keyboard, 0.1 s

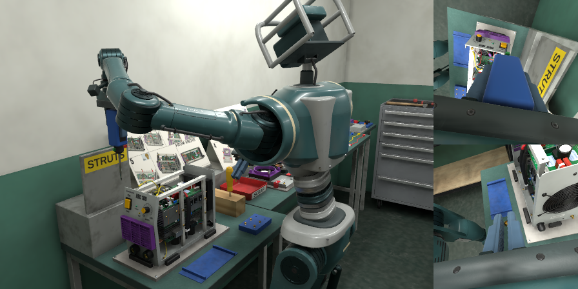R 63 452 1255, -48 60 -63, -79 1 61, 8. L -298 244 1071, 0 100 0, -81 0 59, 43. Base. Camera 1480, 0 26 97, 100 2 0

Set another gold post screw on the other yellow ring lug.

R> a18 r10 s11 x8 L> x11
